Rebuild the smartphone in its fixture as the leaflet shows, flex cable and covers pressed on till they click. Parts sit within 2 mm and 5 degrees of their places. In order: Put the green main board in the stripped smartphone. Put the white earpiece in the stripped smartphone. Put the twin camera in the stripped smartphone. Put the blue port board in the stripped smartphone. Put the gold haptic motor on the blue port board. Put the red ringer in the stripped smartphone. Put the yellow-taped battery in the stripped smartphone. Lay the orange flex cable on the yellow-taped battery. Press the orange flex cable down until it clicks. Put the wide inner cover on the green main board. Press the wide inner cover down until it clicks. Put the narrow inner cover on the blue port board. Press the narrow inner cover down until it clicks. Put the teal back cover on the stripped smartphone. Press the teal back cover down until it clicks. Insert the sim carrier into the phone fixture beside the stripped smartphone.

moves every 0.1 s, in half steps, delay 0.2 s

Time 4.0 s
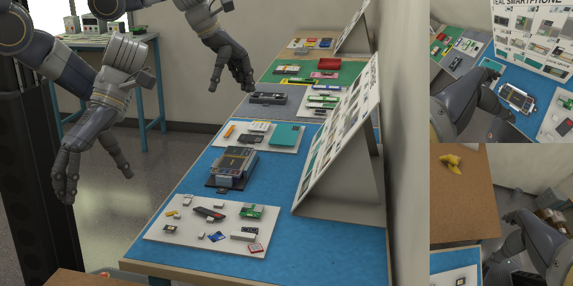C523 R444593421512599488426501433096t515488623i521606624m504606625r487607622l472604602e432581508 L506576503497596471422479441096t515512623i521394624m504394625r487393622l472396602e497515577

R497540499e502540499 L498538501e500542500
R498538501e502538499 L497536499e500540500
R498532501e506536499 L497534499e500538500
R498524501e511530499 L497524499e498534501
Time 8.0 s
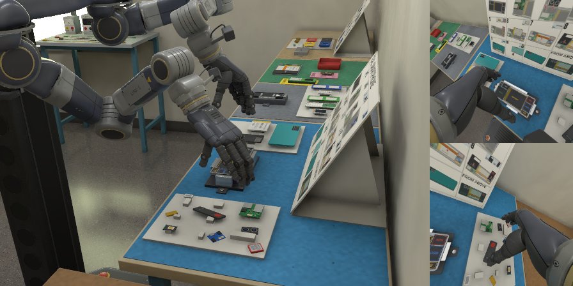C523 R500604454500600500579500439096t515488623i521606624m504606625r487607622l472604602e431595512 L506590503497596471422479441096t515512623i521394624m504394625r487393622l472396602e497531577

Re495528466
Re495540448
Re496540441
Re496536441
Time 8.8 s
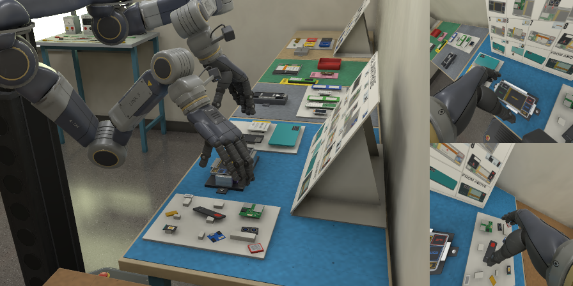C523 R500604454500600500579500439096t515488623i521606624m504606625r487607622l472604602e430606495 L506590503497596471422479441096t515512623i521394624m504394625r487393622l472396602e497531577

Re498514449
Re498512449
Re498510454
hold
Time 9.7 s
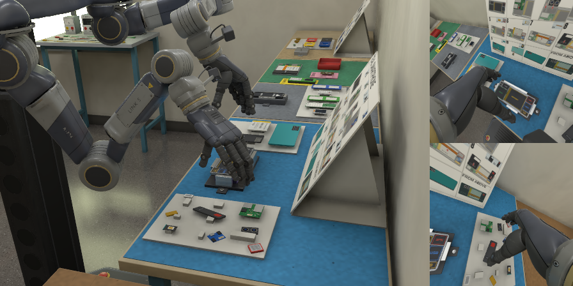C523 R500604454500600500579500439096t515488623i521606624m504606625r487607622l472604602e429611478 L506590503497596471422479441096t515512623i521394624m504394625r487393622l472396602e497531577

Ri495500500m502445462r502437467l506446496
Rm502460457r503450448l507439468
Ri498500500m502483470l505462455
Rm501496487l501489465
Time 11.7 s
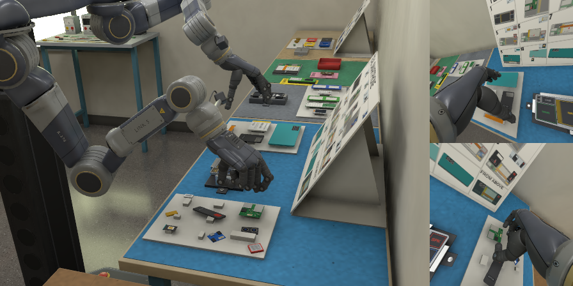C523 R510618453499600500592501460023t516520608i516574608m506544574r490540565l478539559e425613475 L518597539507599484403503476096t515512623i521394624m504394625r487393622l472396602e482533616

R510516497500490500500 L504506529504550469500e421528577
R508514498500492500500 L504506529502550470500e409538576
R508510498501494497500 L504506529497552470500e396552568
R504510498500496500500 L504506529493552470500e388564558
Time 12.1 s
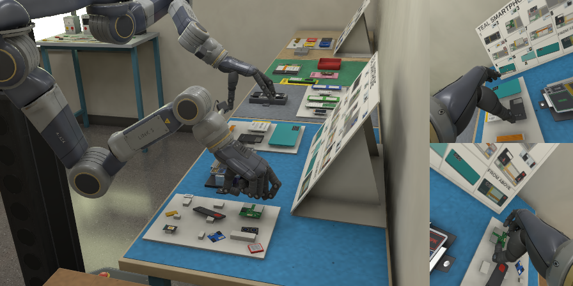C523 R513622453500600500595500468029t516516607i516578608m506544575r490540566l479539560e425613474 L520598546523596484404525515096t515512623i521394624m504394625r487393622l472396602e467535630

R502508499500498500500 L505506531489552472500e397554542
R500506500 L508506532487552471500e426522524
R497506499 L510506531485550472500e470486507
R499504498 L510506531481552474500e513462495
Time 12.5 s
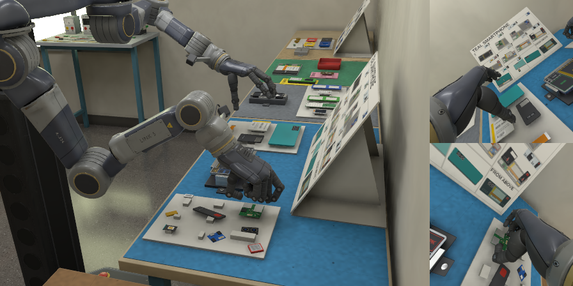C523 R515624453500600500596500470029t516516607i516578608m506544575r490540566l479539560e425614474 L522600552534588468425546548096t515512623i521394624m504394625r487393622l472396602e444546642

R499502498 L511504533478552476500e546456484
R497504499 L511504533475552479500e566480478
L508504528477548483500e561510478
R497500499e498500496 L505504522479542486500
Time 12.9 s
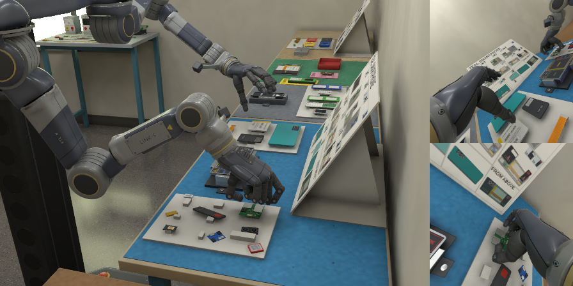C523 R515625453500600500595500470029t516516607i516578608m506544575r490540566l479539560e425614474 L525602559533575443459566563096t515512623i521394624m504394625r487393622l472396602e444540642

L503502514485528492500
hold
hold
L496496497500502500500
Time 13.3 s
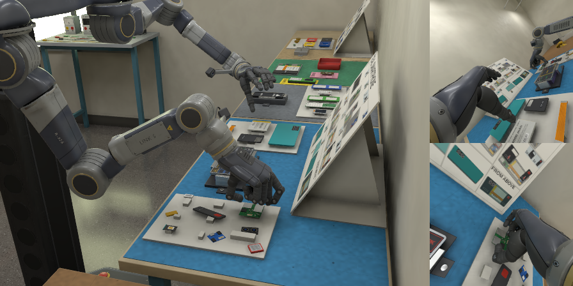C523 R515626453500600500595500470029t516516607i516578608m506544575r490540566l479539560e424614473 L526602563522564427481577561096t515512623i521394624m504394625r487393622l472396602e455544638

hold
hold
hold
hold
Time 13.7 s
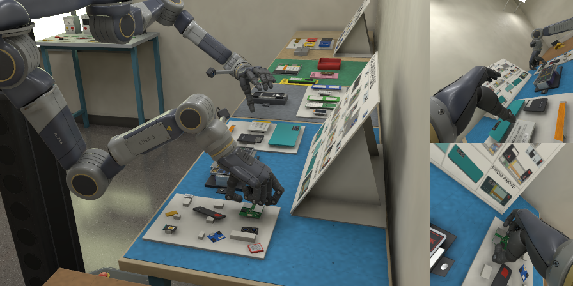C523 R514626453500600500595500470029t516516607i516578608m506544575r490540566l479539560e424614473 L526602563522564426482577561096t515512623i521394624m504394625r487393622l472396602e456544638

L497496499
L496494497
hold
L496498497
hold
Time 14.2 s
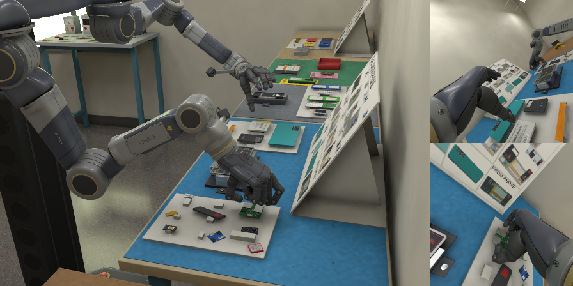C523 R514626453500600500595500470029t516516607i516578608m506544575r490540566l479539560e424614474 L526602563522564426482577561096t515512623i521394624m504394625r487393622l472396602e456544638

hold
R497506499
R497510499 L497498499
R497512499
R499510498
hold
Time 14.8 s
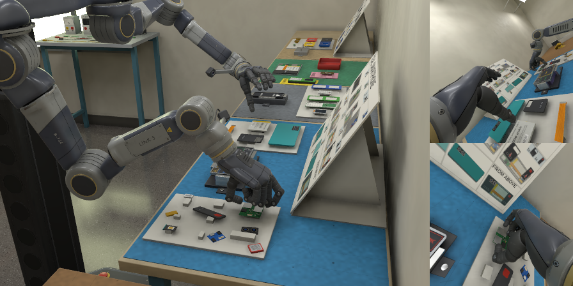C523 R514627453500600500595500470029t516516607i516578608m506544575r490540566l479539560e423614473 L525602563522564426481577561096t515512623i521394624m504394625r487393622l472396602e456544638

hold
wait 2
Rt501504500i500497500
Rt501505500i500496500
Ri501495500
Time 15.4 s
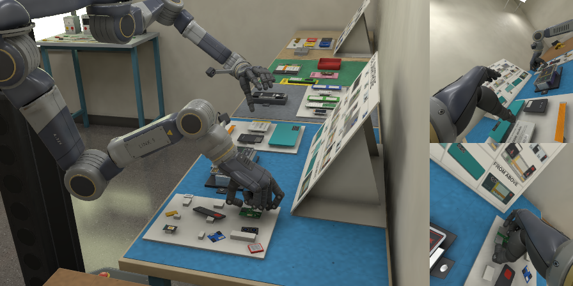C523 R515628453500600500595500470029t516516607i516578608m506544575r490540566l479539560e423615473 L525602563522564426481577561096t515512623i521394624m504394625r487393622l472396602e456544638

Rt501504500i501495500
Rt500499499i500499499m500500499
Rt499502498i500497498m500500497r500500498l500500498
R497498499498500501500t499503498i500496498r500500497
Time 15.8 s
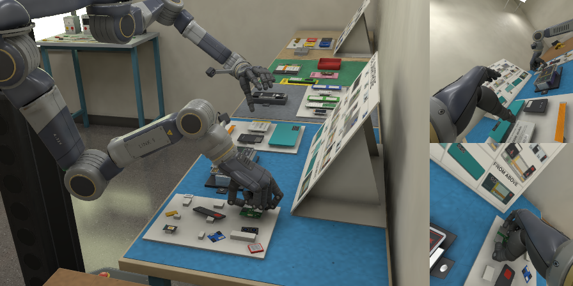C523 R515628453500600500595500470024t517520608i517574608m506544575r490540566l479539560e423615473 L525602563522564426481577561096t515512623i521394624m504394625r487393622l472396602e456544638

R497492499t500504499m500500497l500500497
R497486499m500500497r500500497
R497480499m500500497r500500497l501500498
R497478499t500503500i500497500m500500497r500500497l501501498
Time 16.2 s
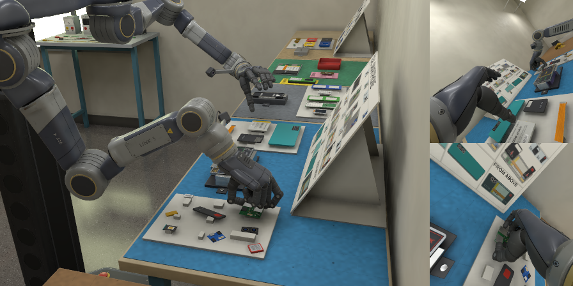C523 R515627453500600499595500470023t516520606i517573607m506544571r490540563l479539557e423614473 L525602563522564426481577561096t515512623i521394624m504394625r487393622l472396602e456544638

R497484499i500497500m500500497r500500497l500500498
Rt501503500i500496501m500500506r500500505l500499504
Rt501503500i500496501
Rt501503501i500496501l500500504
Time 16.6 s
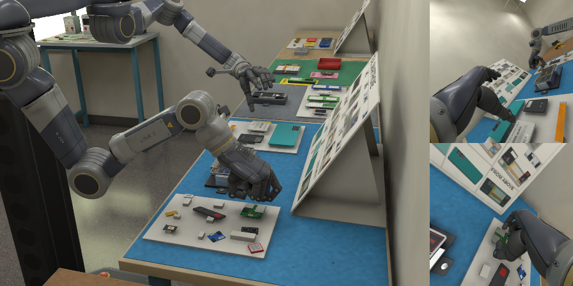C523 R514624453500600500595500470016t516524606i517568607m506544567r490540560l479540555e425614473 L525602563522564426481577561096t515512623i521394624m504394625r487393622l472396602e456544638

Rt500503500i500495500
Rt500503500i500495500
Rt500503500i500495500
Rt500503500i500495500
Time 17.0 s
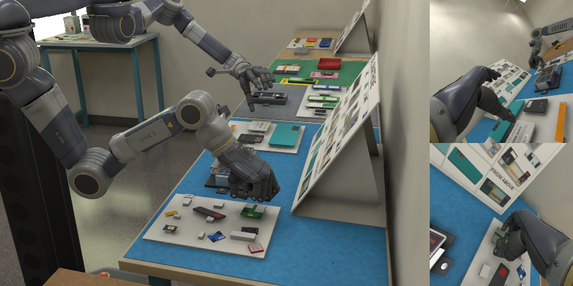C523 R514624453500600500595500470010t517528606i518563608m506544574r490540566l479539560e425614473 L525602563522564426481577561096t515512623i521394624m504394625r487393622l472396602e456544638

Rt501503500i501495500
Rt501503500i501495500
Rt500503500i501495500
Rt499504500i500495500
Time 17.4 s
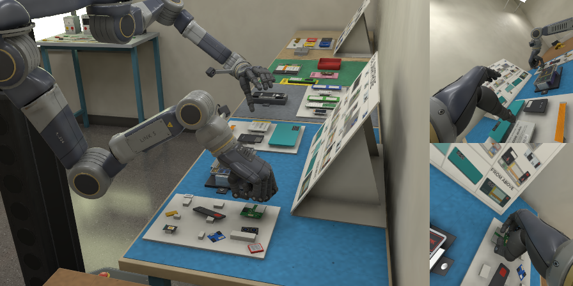C523 R514624453500600500595500470003t518532606i519557608m506544574r490540566l479539560e425614474 L525602563522564426481577561096t515512623i521394624m504394625r487393622l472396602e456544638

hold
R497498499t500498500i499508500
R497490499t500489500i498517499
R499486498500504500500t499481501i497524499
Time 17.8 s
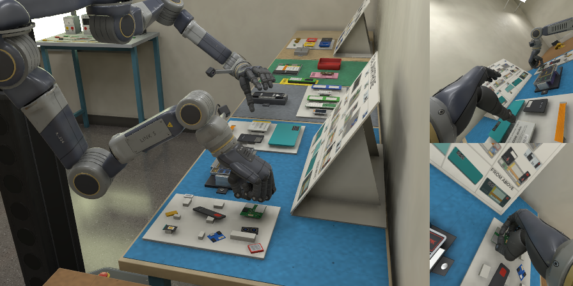C523 R514624453500600500595500470000t517536606i519553608m506544574r490540566l479539560e425614474 L525602563522564426481577561096t515512623i521394624m504394625r487393622l472396602e456544638

R503494496500508500500t498485502
R503504496502512499500t498491500
R501510497
R498510496500504500500t500498499
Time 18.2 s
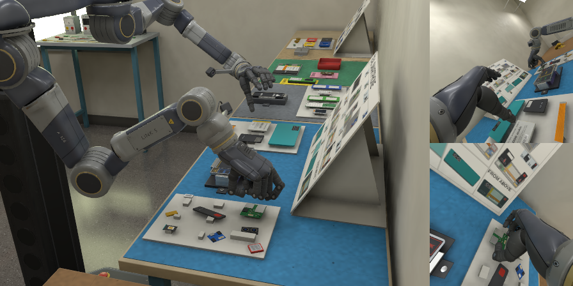C523 R515623453500600500594500466027t516518608i516577607m506544575r490540566l479539560e426613474 L525602563522564426481577561096t515512623i521394624m504394625r487393622l472396602e456544638

R496508497
R497506499
hold
hold
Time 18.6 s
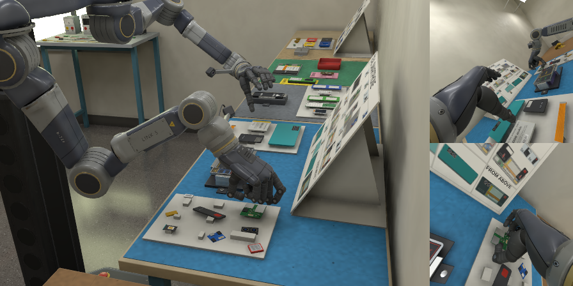C523 R515625453500600500593500463030t516516607i516578607m506544575r490540566l479539560e425613474 L525602563522564426481577561096t515512623i521394624m504394625r487393622l472396602e456544638

R497500499
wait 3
R499506498
R499514498
R499516498
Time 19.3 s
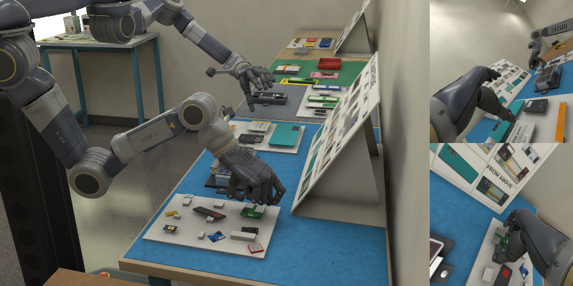C523 R515625453500600500593500463030t516516607i516578607m506544575r490540566l479539560e425614474 L525602563522564426481577561096t515512623i521394624m504394625r487393622l472396602e456544638

R499512498
R497506499
hold
hold
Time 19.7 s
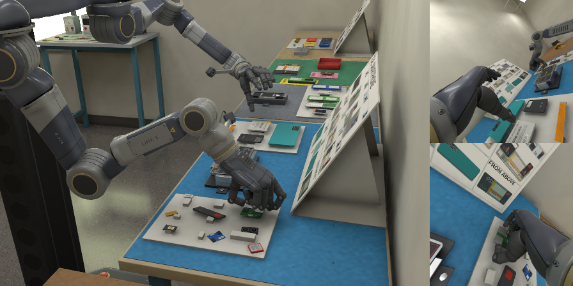C523 R515628453500600500593500463030t516516607i516578607m506544575r490540566l479539560e424614474 L525602563522564426481577561096t515512623i521394624m504394625r487393622l472396602e456544638

Rt501503499i501496500
Rt501505499i501495500
hold
Rt500504500i500495500
Rt500501500i500498500m500500499
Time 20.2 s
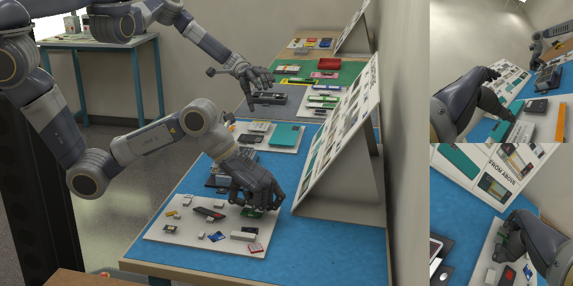C523 R515628453500600500593500463026t516518606i517575607m506544575r490540566l479539560e424614474 L525602563522564426481577561096t515512623i521394624m504394625r487393622l472396602e456544638

Rt500503500i500496499m500500497r500500498l500500498
Rt500503499r500500497
R497494499t500504499i501495499m500500497l501500497
R497486499m500500497r500500497
R497478499m500500497r500500497l501501498
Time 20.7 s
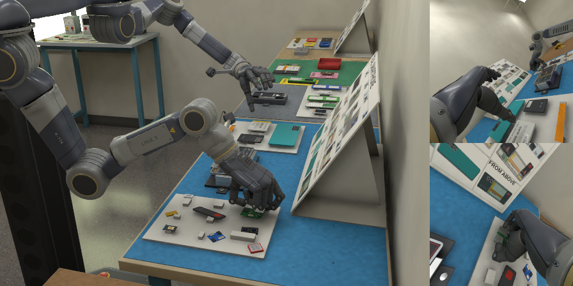C523 R515628453500600500593500463025t516519607i516574608m506544572r490540564l479539558e424614474 L525602563522564426481577561096t515512623i521394624m504394625r487393622l472396602e456544638

R497476499m500500497l500500498
R499484498m500500497r500500497l500500498
hold
Rm500500497r499501498l500501498
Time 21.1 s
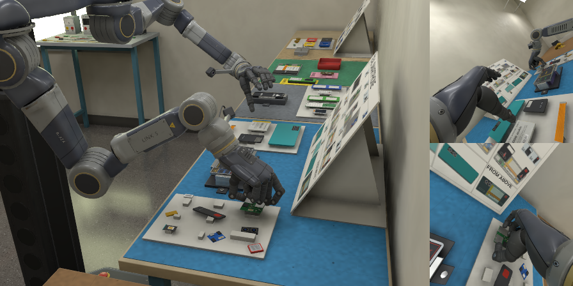C523 R515625453500600500593500463025t516519607i517574608m506544568r491540561l479540555e425613474 L525602563522564426481577561096t515512623i521394624m504394625r487393622l472396602e456544638

hold
Rm500501498l501499500
Rl501499500
hold
Rl501499500
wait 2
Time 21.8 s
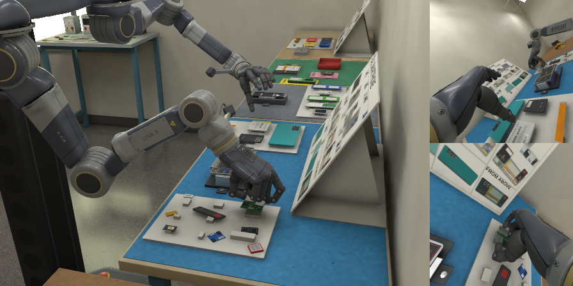C523 R515624453500600500593500463025t516519607i517574608m506545564r490541558l479539553e426613474 L525602563522564426481577561096t515512623i521394624m504394625r487393622l472396602e456544638

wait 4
R496474502
R496452509
R495458541501498497500
R492476577501496497500
R489490597501496497500
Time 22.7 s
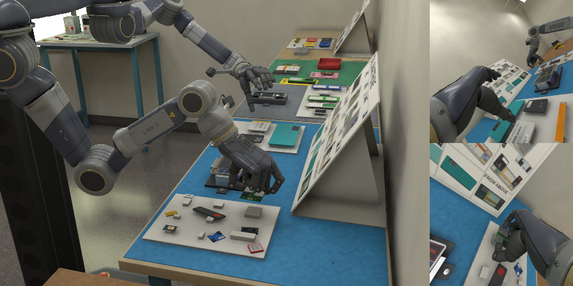C523 R515618455500600500593500463025t516519607i517574608m506545564r490541558l479538553e428612474 L525602563522564426481577561096t515512623i521394624m504394625r487393622l472396602e456544638

R489496601503496496500
R489500601503496496500
R489500601504496498500
R488500600504496498500
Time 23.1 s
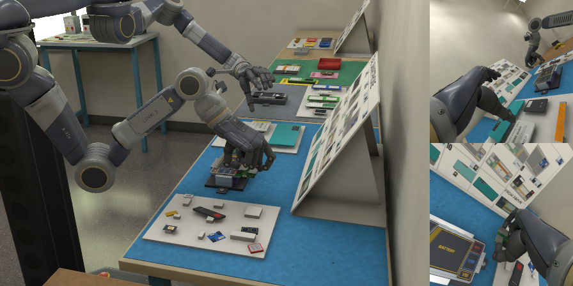C523 R513616476503600501594498466025t516519607i517574608m506545564r490541558l479538553e426613479 L525602563522564426481577561096t515512623i521394624m504394625r487393622l472396602e456544638

R489498601503496496500
R489498601
R488500600503498496500
R488502593503496496500
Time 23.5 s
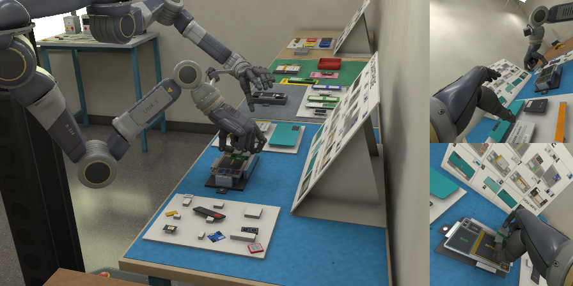C523 R511616499505600503595496469025t516519607i517574608m506545564r490541558l479538553e424613484 L525602563522564426481577561096t515512623i521394624m504394625r487393622l472396602e456544638

R492506577504496498500
R495516546
R495524516
R496520502
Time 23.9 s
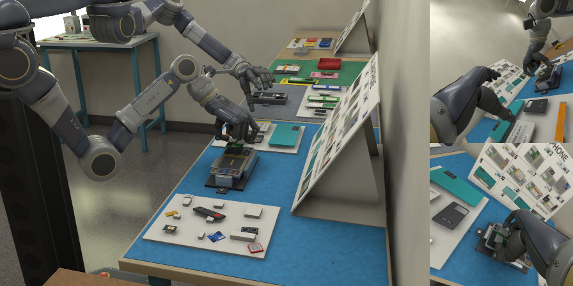C523 R509617518507600505595495471025t516519607i517574608m506545564r490541558l479538553e424612489 L525602563522564426481577561096t515512623i521394624m504394625r487393622l472396602e456544638

R497512499
R499504498
hold
hold
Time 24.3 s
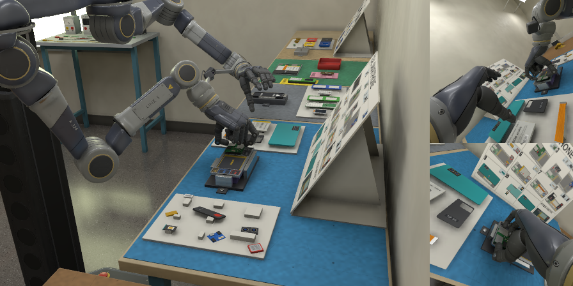C523 R508621519506600505596495471025t516519607i517574608m506545564r490541558l479538553e422612489 L525602563522564426482577561096t515512623i521394624m504394625r487393622l472396602e456544638

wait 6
R496500497
R496504497
R496506497
R496504497
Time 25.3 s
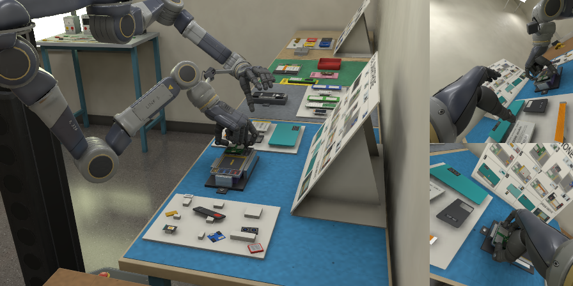C523 R508621519506600505596495471025t516519607i517574608m506545564r490541558l479538553e422612488 L525602563522564426481577561096t515512623i521394624m504394625r487393622l472396602e456544638

R497502499
R497500499
hold
R495498498
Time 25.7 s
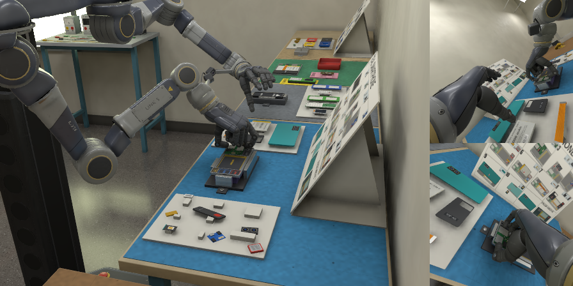C523 R508622519507600505596495471025t516519607i517574608m506545564r490541558l479538553e422613488 L525602563522564426481577561096t515512623i521394624m504394625r487393622l472396602e456544638

R494498497
R494500497
R496500497500500504500
R497500499500500509500
hold
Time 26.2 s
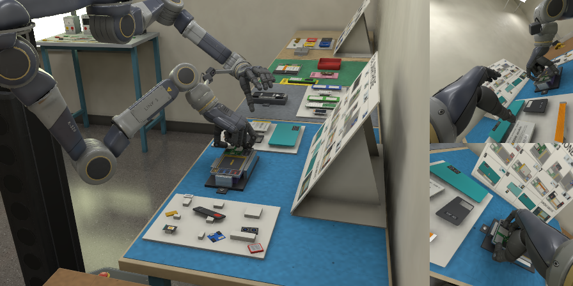C523 R508623518506600505596496471025t517519607i517574608m506545564r490541558l479538553e421613488 L525602563522564426481577561096t515512623i521394624m504394625r487393622l472396602e456544638

hold
hold
Rt500502499i500497499l500500501
Rt500500499i500499500l500500501
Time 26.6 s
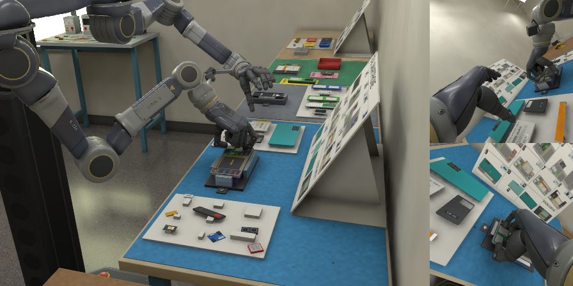C523 R507623518502600505596499471025t517519607i517574608m506545564r490541558l479538553e423612489 L526602563522564426481577561096t515512623i521394624m504394625r487393622l472396602e456544638

Rt500498500i500502500l501500500
Rt499497501i500503500l500500499
Rt499496503i499506501m500499502r500500501l500500501
Rt499497501m500499505r500499504
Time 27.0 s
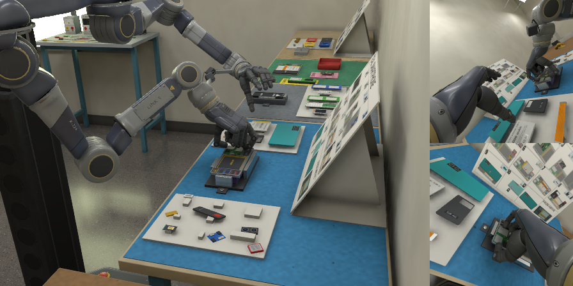C523 R507623518502600505596499471027t516518606i517575608m506545564r490541559l479539554e423612489 L525602563522564426481577561096t515512623i521394624m504394625r487393622l472396602e456544638

Rt500498501i499502500
Rr500500502l501500502
R499494498m500500502r500500502
R498486496m500500502
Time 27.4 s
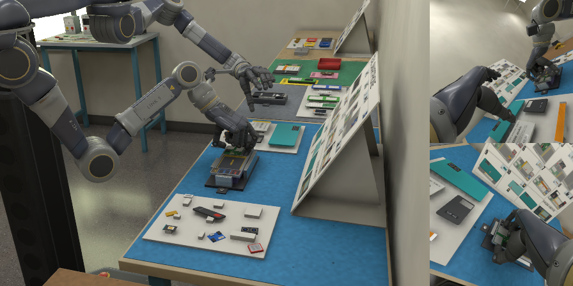C523 R507623518502600505596499471031t516515608i516579609m506544569r490540562l478538555e423612489 L525602563522564426481577561096t515512623i521394624m504394625r487393622l472396602e456544638

R496478497m500500503r500500502l500500502
R497472499m500500503r500500502
R498476501m500500503r500500502
R500486500l500500501
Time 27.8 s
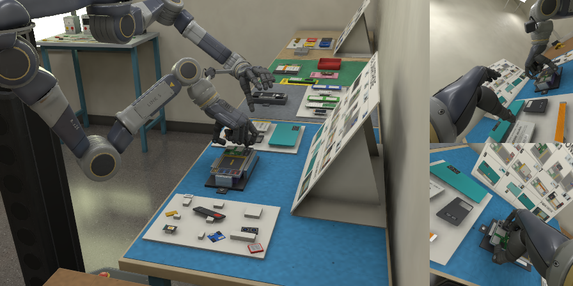C523 R507620518502600505596499471031t516515608i516579609m506544571r490540564l479538557e423612489 L525602563522564426481577561096t515512623i521394624m504394625r487393622l472396602e456544638

R497496499r500500501
Rl500501501
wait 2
R499500498t500503498i501496499l501500501
R499502498498500501500t501509498i501492499
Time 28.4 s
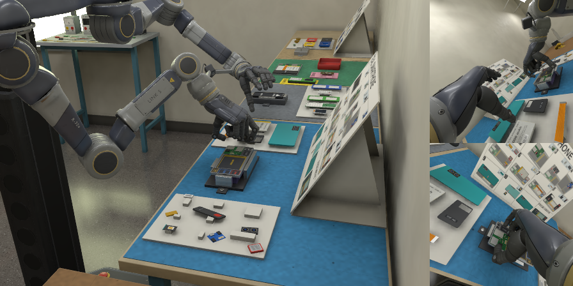C523 R507617518503600505596499471031t516515608i516579609m506544574r490540566l478539559e425611490 L525602563522564426481577561096t515512623i521394624m504394625r487393622l472396602e456544638

R497504499t500509499i501491498m500500499r500500499l501500499
R497506499498500501500t500502500i500497500m500500501r500501500l501500500
R496508497496500502500t500501499i500497500r500500501l500500501
R498508496m500500501r500500501l500500501
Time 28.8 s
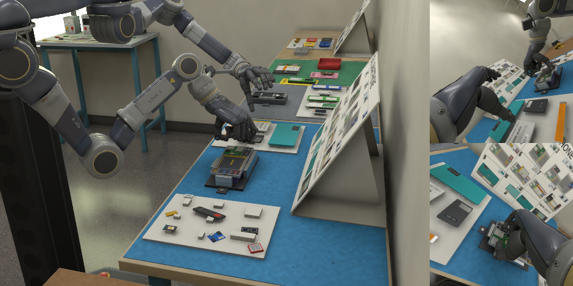C523 R507618518502600504596499471019t516523607i517571607m506544573r490540566l479539559e425611490 L526602563522564426481577561096t515512623i521394624m504394625r487393622l472396602e456544638

R499508498496500500500
R497506499t501505499i501494498m500500499r500500499l500500499
R497504499498500501500t502517495i503483493m500500497r500500497l500500497
R497504499t500503500i500497499m500500499r500500499l500500499
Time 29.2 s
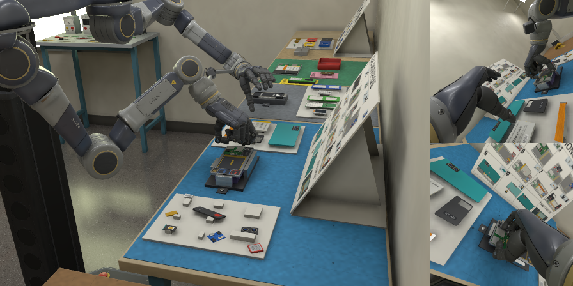C523 R507620518501600501596499471017t517524606i517568607m506544574r490540566l479539560e425611490 L525602563522564426481577561096t515512623i521394624m504394625r487393622l472396602e456544638

R499502498498500501500t500496502i499506503m500500501r500500501l500500501
R497504499i498510504
R497504499
R497508499
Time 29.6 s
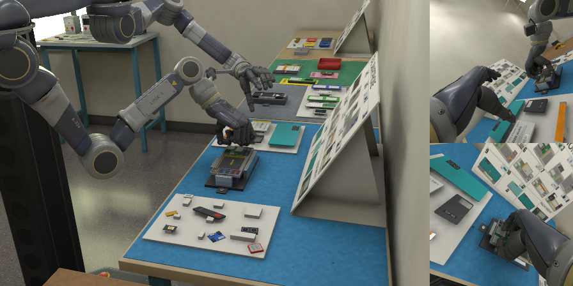C523 R508621518500600500596500471012t517528606i518566607m506544574r490540566l479539559e425611490 L525602563522564426481577561096t515512623i521394624m504394625r487393622l472396602e456544638

R499508498
R499508498
R497508499
R497510499
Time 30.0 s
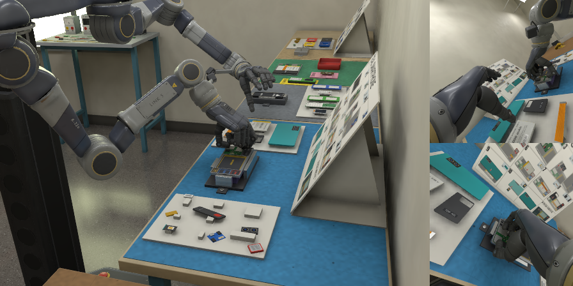C523 R508623518500600500596500471016t517525607i517568607m506544574r490540566l479539560e424611489 L525602563522564426481577561096t515512623i521394624m504394625r487393622l472396602e456544638

R497510499
R496508497
R496496497i500501501
R497482499
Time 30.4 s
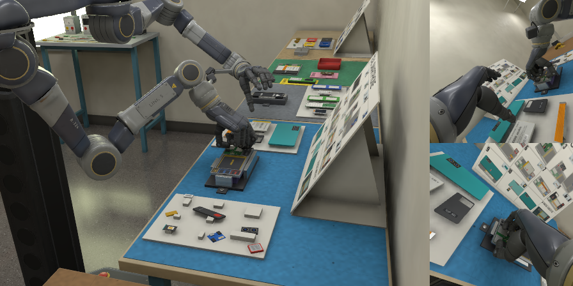C523 R508623518501600500596499471015t517525606i517568607m506544574r490540566l479539560e424611489 L525602563522564426482577561096t515512623i521394624m504394625r487393622l472396602e456544638

R497474499
R497476499
R497484499
R499488498
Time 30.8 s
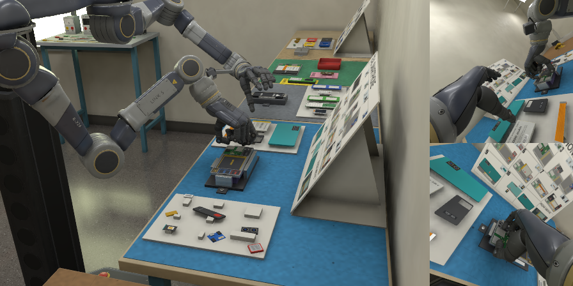C523 R507620518500600500596500471016t517525607i517569608m506544574r490540566l479539560e425611490 L526602563522564426481577561096t515512623i521394624m504394625r487393622l472396602e456544638

hold
hold
hold
R496508500
R496514500
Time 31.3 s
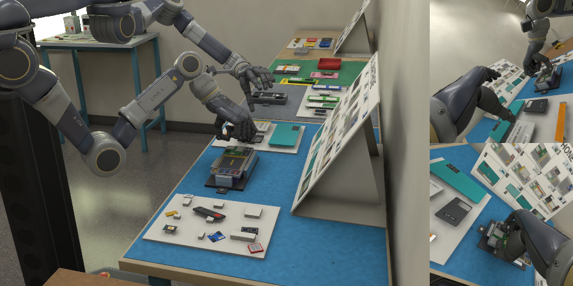C523 R508618518500600500596500471016t517525607i517569608m506544574r490540566l479539560e426610491 L526602563522564426481577561096t515512623i521394624m504394625r487393622l472396602e456544638

R497514499
R499512498
R497512499500502500500
R497510499
